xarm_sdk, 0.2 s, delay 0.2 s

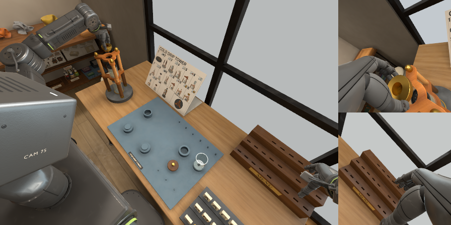R 519 -441 336, 0 0 -100, 100 0 0, 81, tips 13 -10 103, 18 89 104, 3 90 105, -11 90 102, -24 88 86. L 536 568 375, -1 -1 -100, -71 -70 1, 47, tips 13 -10 104, 20 -69 105, 5 -70 105, -8 -36 47, -18 -35 43. Base. Camera 141 -205 820, 48 39 -78, 66 -75 3
right.set_servo_cartesian([519.1, -440.9, 335.5, -179.9, 0.1, 90.0])
right.set_gripper_position(850)
right.move_thumb(12.6, -10.4, 103.3)
right.move_index(17.7, 89.0, 104.3)
right.move_middle(3.3, 89.6, 105.3)
right.move_ring(-10.5, 89.9, 102.2)
right.move_little(-23.7, 87.8, 85.8)
left.set_servo_cartesian([535.6, 567.7, 375.5, 179.3, 0.1, -45.4])
left.set_gripper_position(496)
left.move_thumb(12.8, -9.8, 104.3)
left.move_index(19.8, -69.2, 105.3)
left.move_middle(5.3, -69.6, 105.1)
left.move_ring(-8.1, -35.7, 47.0)
left.move_little(-18.2, -34.7, 43.2)
base.move(0.0, 0.0, 0.0)

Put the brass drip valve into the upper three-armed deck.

right.set_servo_cartesian([519.0, -441.1, 335.2, -179.8, 0.0, 90.0])
left.set_servo_cartesian([536.4, 578.4, 357.5, 179.7, 0.1, -43.9])
left.set_gripper_position(339)
left.move_thumb(13.6, -28.3, 101.4)
left.move_index(18.8, -59.5, 104.5)
left.move_middle(5.3, -59.8, 103.2)
left.move_ring(-8.2, -35.0, 47.5)
left.move_little(-17.7, -33.9, 43.9)
base.move(0.0, -0.2, 0.0)
